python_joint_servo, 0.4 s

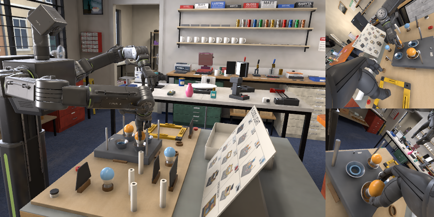R joints 92 29 -98 70 130 -72 -76, 549 -77 111, 0 0 -100, -33 94 0, 46, tips 13 10 104, 20 68 106, 6 68 105, -8 34 55, -18 33 50. L joints 127 62 -113 114 104 -56 7, 491 195 249, 0 0 -100, -73 68 0, 49, tips 13 -9 104, 20 -70 105, 5 -70 106, -8 -34 55, -18 -32 50. Torso joints 734. Base. Camera 860 -964 476, -23 94 -26, 97 25 3
right.servo_j([1.604, 0.505, -1.714, 1.228, 2.270, -1.253, -1.327])
right.gripper.move(0.046)
right.move_thumb(0.013, 0.010, 0.104)
right.move_index(0.020, 0.068, 0.106)
right.move_middle(0.006, 0.068, 0.105)
right.move_ring(-0.008, 0.034, 0.055)
right.move_little(-0.018, 0.033, 0.050)
left.servo_j([2.210, 1.086, -1.974, 1.985, 1.823, -0.969, 0.117])
left.gripper.move(0.049)
left.move_thumb(0.013, -0.009, 0.104)
left.move_index(0.020, -0.070, 0.105)
left.move_middle(0.005, -0.070, 0.106)
left.move_ring(-0.008, -0.034, 0.055)
left.move_little(-0.018, -0.032, 0.050)
torso.move(0.734)
base.move(0.000, 0.000, 0.000)

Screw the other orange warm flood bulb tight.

right.servo_j([1.605, 0.509, -1.716, 1.235, 2.268, -1.245, -1.313])
right.gripper.move(0.035)
right.move_thumb(0.013, 0.015, 0.104)
right.move_index(0.020, 0.063, 0.106)
right.move_middle(0.005, 0.063, 0.105)
right.move_little(-0.017, 0.033, 0.050)
left.move_thumb(0.014, -0.008, 0.104)
left.move_little(-0.018, -0.033, 0.049)
